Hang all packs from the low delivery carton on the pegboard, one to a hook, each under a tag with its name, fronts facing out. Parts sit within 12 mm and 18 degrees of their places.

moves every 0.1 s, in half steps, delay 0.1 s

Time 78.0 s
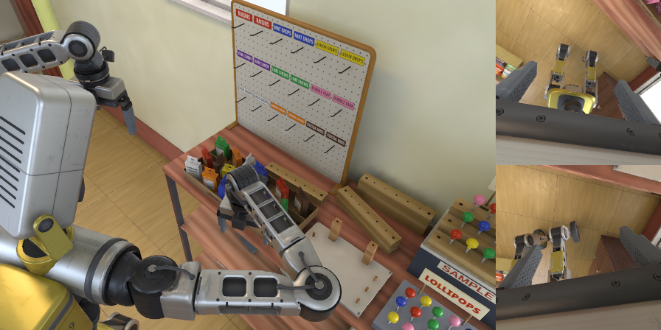C544 R497704392500600500594500467110e532659329 L419634423500600500594500466110e350598414

hold
R500498500
R500492500e500492500 L500502500e497494504
R500484500e500482500 Le496486504
R500476500e500474500 Le494480505
R500470500e500470500 Le493476508
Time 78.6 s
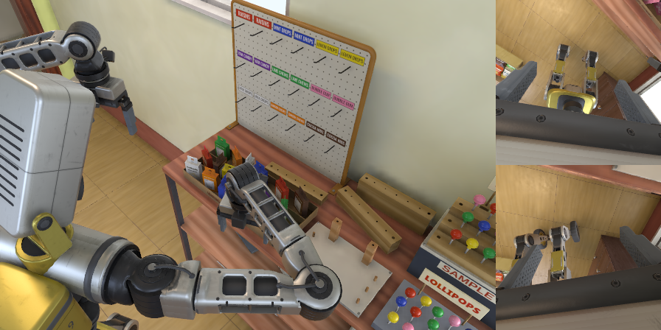C544 R497701392500600500594500467110e532656329 L419634423500600500594500466110e349596415

R500466500e500466500 Le492472511
R500464500e500462500 Le492470511
R500462500e500460500 Le494470510
R500462500e500460500 Le494470510
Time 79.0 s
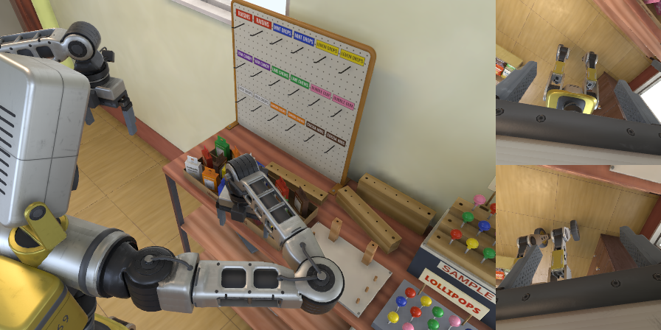C544 R497693392500600500594500467110e532648329 L419634423500600500594500466110e348590417

R500462500e500462500 Le496470509
R500466500e500466500 L500500500e497472508
R500472500e500472500 Le497478508
R500480500e500478500 L500498500e498484505
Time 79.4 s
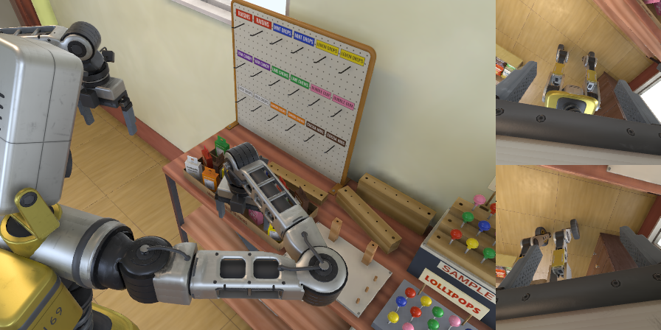C544 R497686392500600500594500467110e532641329 L419634423500600500594500466110e347584419

R500486500e500486500 Le499488503
hold
hold
hold
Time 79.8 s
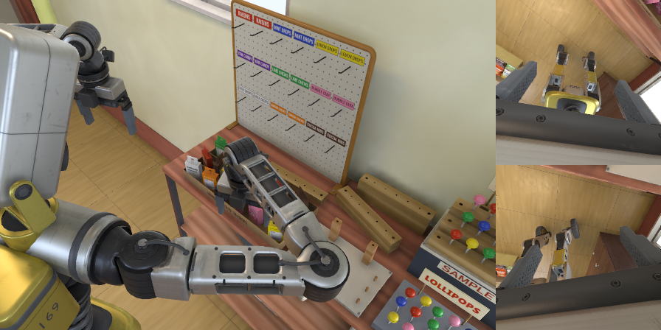C544 R497683392500600500594500467110e532639329 L419634423500600500594500466110e347582419

B501500498
B504500490
B509500479
L503500501 B514500467
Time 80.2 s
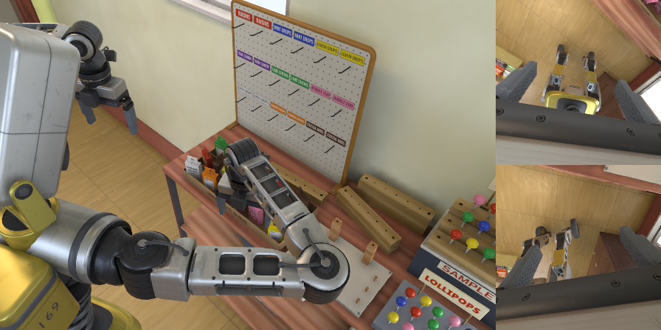C544 R499683390500600500593500464110e532639327 L421634424500600500593500464110e350582422

R503500501 B518499457
R502500499 B521499448
B525499440
B528498433
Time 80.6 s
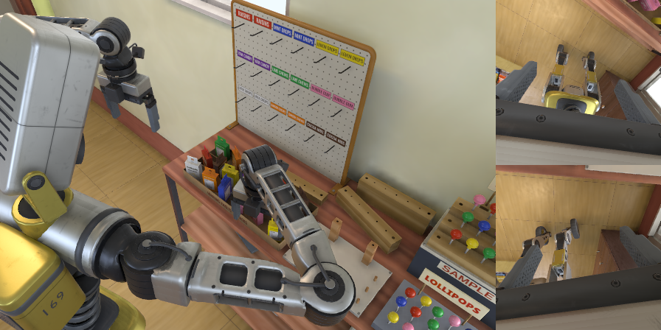C544 R509683383500600500587500451110e532639315 L438634428500600500587500450110e366582437

B531498427
R502502499 B532498423
L502500499 B533498420
B533497420
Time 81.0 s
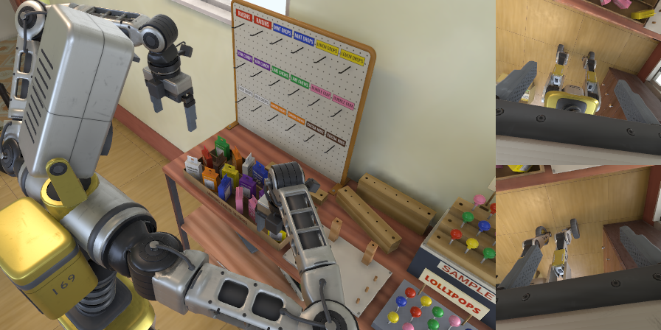C544 R522683370500600500574500432110e529639298 L463634430500600500573500432110e395582454

B533497421
B532497423
B530498427
B527498432
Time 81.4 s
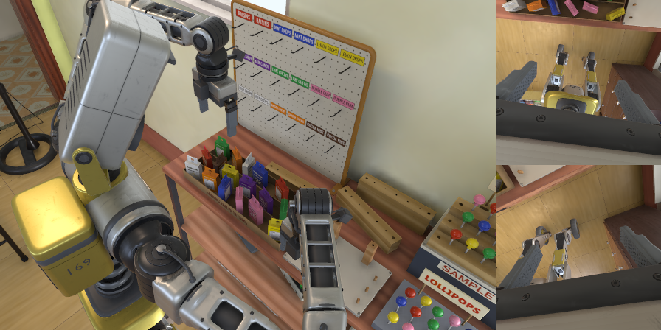C544 R532683353500600500556500417110e522639282 L488634425500600500556500417110e428582465

B525499439
B522499448
B518499458
B513499467
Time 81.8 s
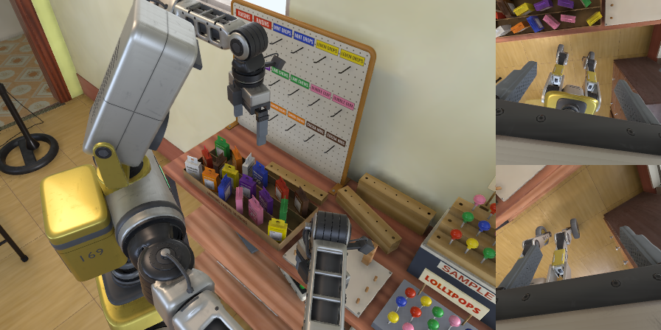C544 R537683341500600500542500409110e516639272 L505634419500600500542500409110e451582467

R498498501 B508500478
B504500489
R499498503 L497500504
R501500502
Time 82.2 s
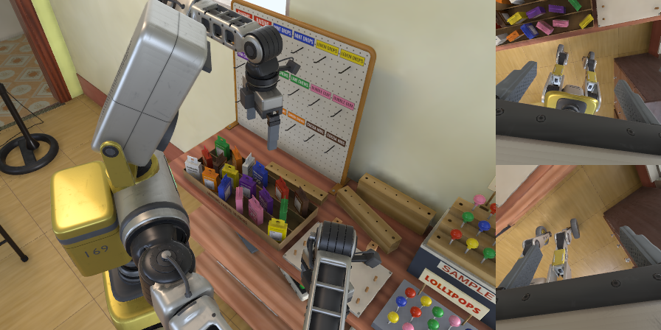C544 R537683337500600500538500408110e514639270 L508634417500600500538500407110e457582467

hold
hold
R502492521513500500500 L493520517502498499500
R501480547530500501500 L485542537501494497500
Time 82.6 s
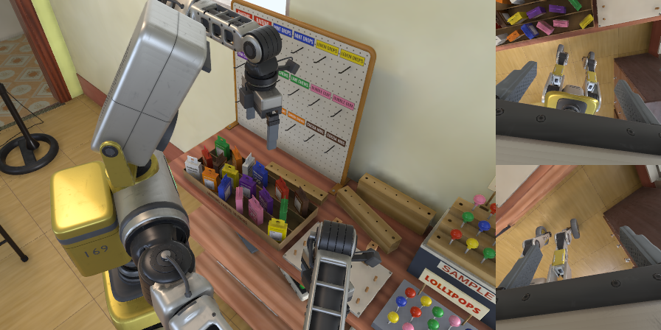C544 R538683339500600504538503408110e514639270 L508636418500600501538500408110e457583469

R500464580549500505500 L475570562502490495500
R503452608567498505500 L466590580503488492500e453532566
R503442623576496505500 L461602589504486494500e444538568
R503438626579494505500 L462602590504486494500e445546565
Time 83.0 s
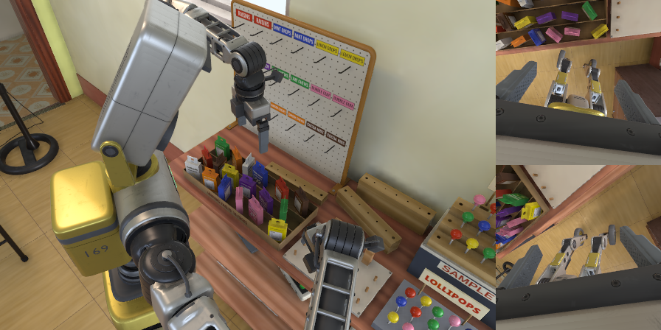C544 R538675356498592540539538416110e513639269 L502651431504600502545500411110e451587478

R503436623578488504500 L464602589505486493500e446552563
R503438614574486501500 L464598585505486493500e450566561
R502448589558490500500 L470578566504488494500e459568552
R502464557540492500500 L479554546503492496500e470560538
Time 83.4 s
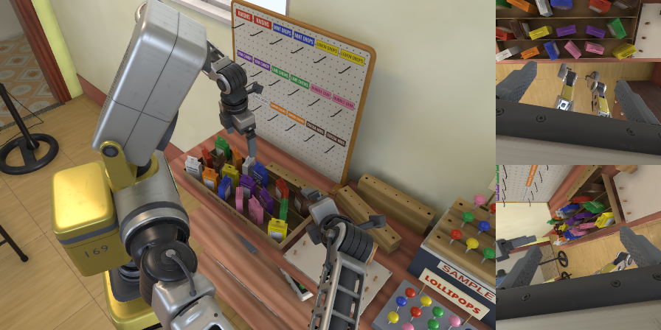C544 R539661383490555583543577454110e516643272 L494674451509599506555500416110e437603495

R500482527522496500500 L490526525e486534521
R500496509 L497508508
hold
hold
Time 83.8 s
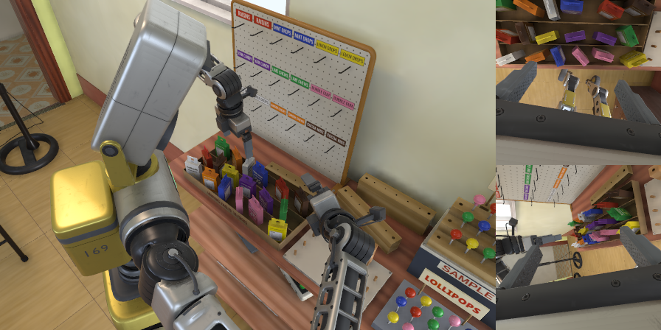C544 R539658386489547588544581462110e517644273 L493677454510599507556500417110e435607498

L499518521502500499460e489530514
L497538544503502496460e472556525
L494564572505508488460e444582530
L495580594511512481489e419600529
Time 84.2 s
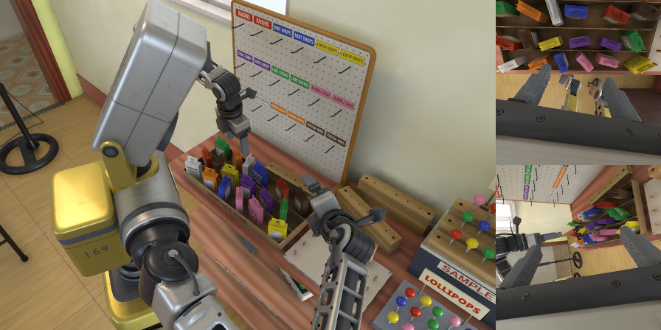C544 R539659386489547588544581462110e517644273 L493683460512599508555500416070e433613500

L494590604513514478500e408604517
L494590608515516477500e403586502
L494590608513516478500e409562492
L495590601512514479500e428544485
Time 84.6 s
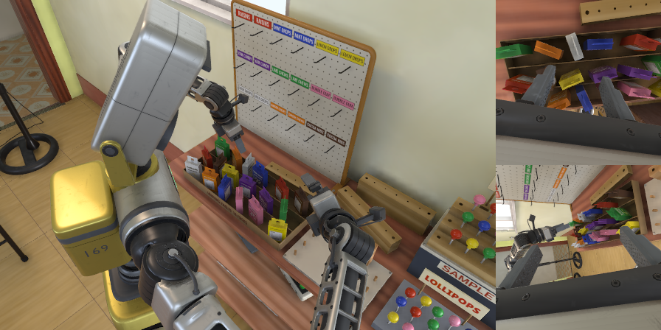C544 R539659386489547588544581462110e517644273 L491702482529595514546500411063e414633504

L495574579508510485500
L496554551504506491500
L501528524
hold
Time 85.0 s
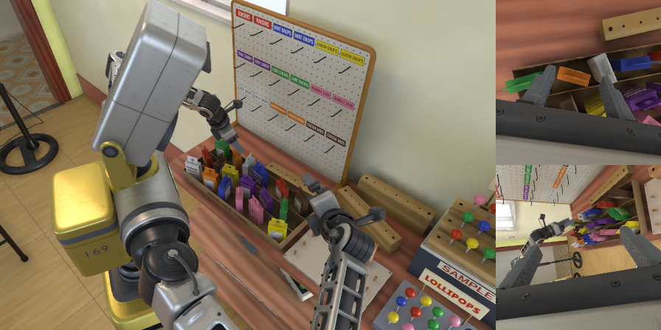C544 R539659386489547588544581462110e517644273 L491716497538591516540500408063e404640502

hold
L500498500
hold
L500504500
L503524501502502499500
L503544501
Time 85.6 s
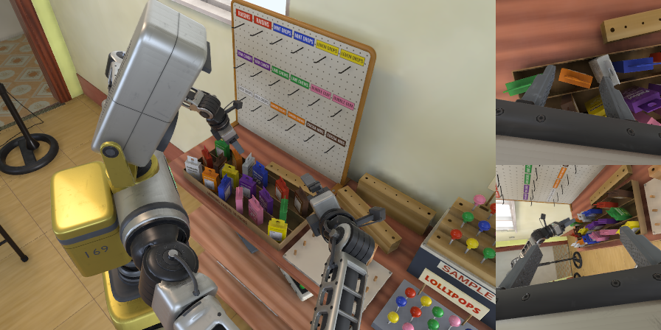C544 R539659386489547588544581462110e517644273 L491717497539591517540500408063e405639502

Re498500501 L503556501500502500500e526508507
L501560502e524514504
L500552500e521516503
L500538500
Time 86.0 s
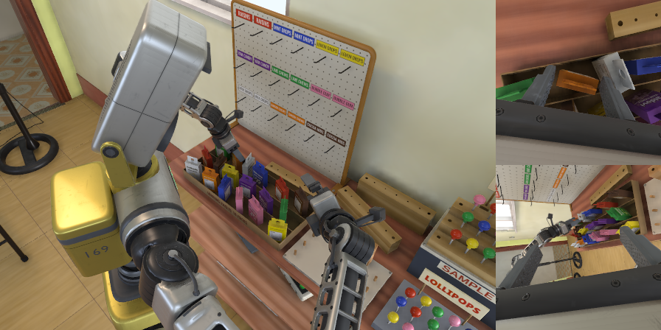C544 R539659386489547588544581462110e517644273 L491728498539591516539500408063e409641504

L500520500
L500506500
hold
L500500500500500500490
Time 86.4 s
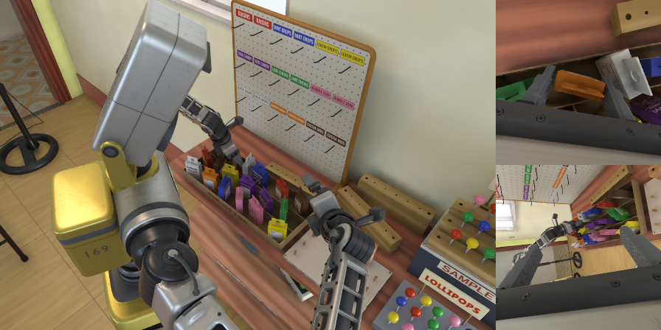C544 R539659386489547588544581462110e517644273 L491733497539591516539500408063e412643504

L500500500
hold
L500500500500500500495
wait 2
L500476500
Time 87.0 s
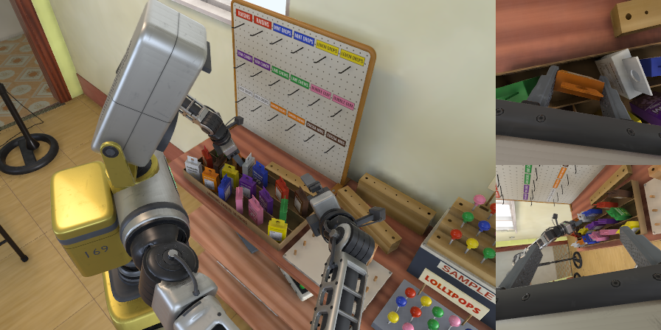C544 R539659386489547588544581462110e517644273 L491733498539591517539500408055e412643504

L500448500
L500412500
L500388500
L502390499
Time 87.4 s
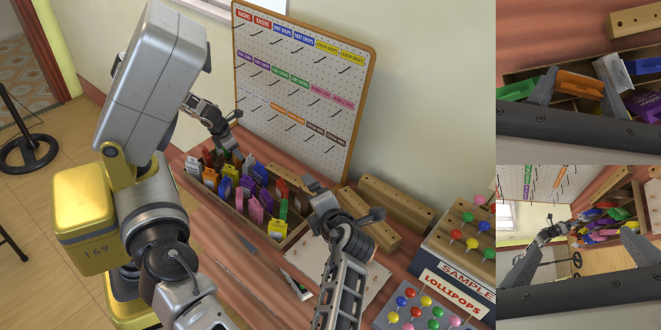C544 R539659386489547588544581462110e517644273 L491719498539591517539500408055e404640502

L511412499
L545444505500490500500
L582472508500480500500
L611498512500470500500e633480521
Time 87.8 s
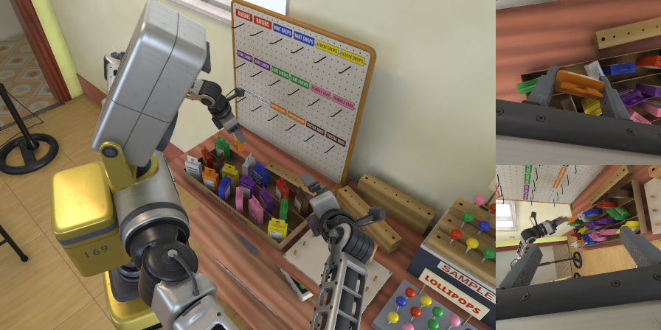C544 R539658386489547588544581462110e517644273 L497703498538591518543500410055e411638504

L623514514500464500500e650480510
L623530517502462499500e649490495
L612542518502464499500
L581546515499474498500
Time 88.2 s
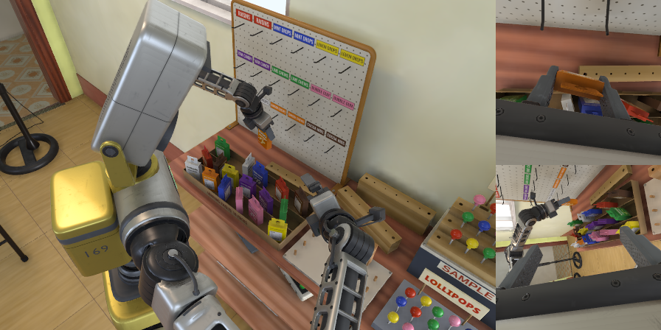C544 R539659386489547588544581462110e517645273 L523707501532591527565501424055e442637503

L549542513499486498500
L521526510
hold
hold
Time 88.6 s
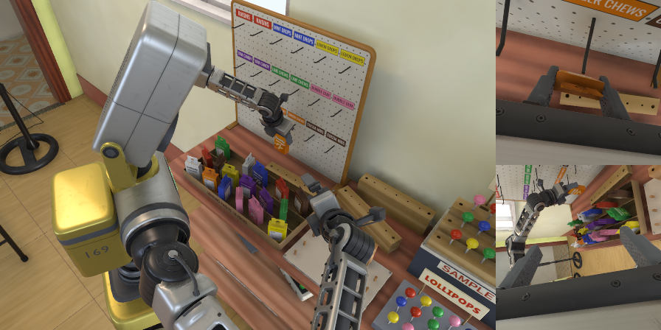C544 R539659386489547588544581462110e517644273 L532714503529591530571500430055e450639501

hold
hold
L507504510
L516508519502500499500
L523512524
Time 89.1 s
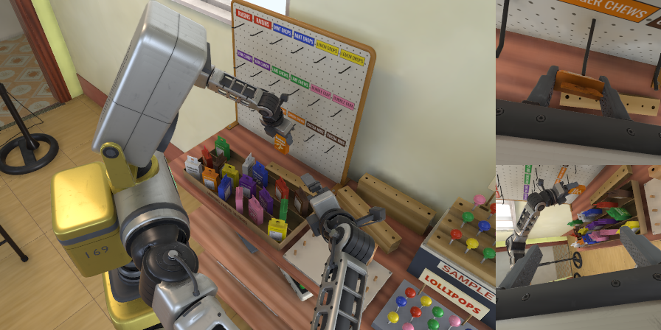C544 R539659386489547588544581462110e517644273 L533714504530591530571500430055e451640500

L523512524
L522512522
L521510521502500499500
L513506513
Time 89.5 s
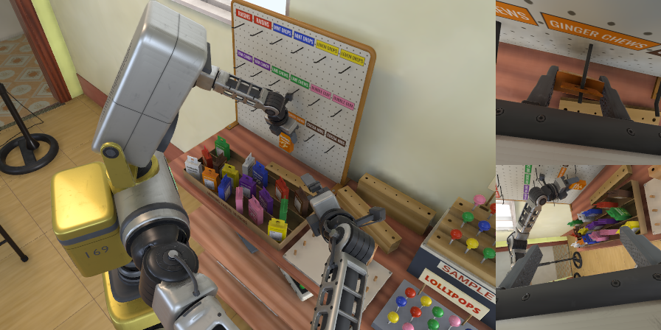C544 R539659386489547588544581462110e517644273 L538717509530590531571500430055e455642499

hold
hold
hold
L500500500500500500511
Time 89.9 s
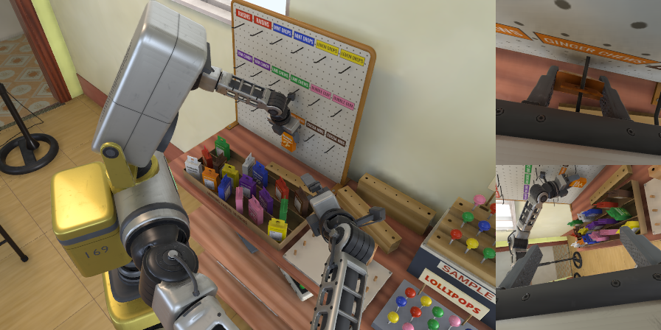C544 R539659386489547588544581462110e517644273 L539717511530590531571500430055e455642498

hold
hold
hold
hold
